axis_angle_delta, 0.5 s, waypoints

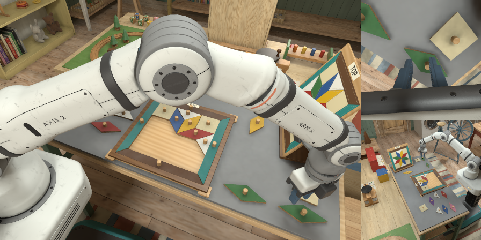R 287 -644 77, 1 1 -100, 62 -78 0, 27. Camera -98 -437 680, 66 21 -72, 30 -95 1

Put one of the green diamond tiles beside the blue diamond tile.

position: -1.3 -2.7 -1.1; rotation: -0.37 0.24 -0.90 1.1
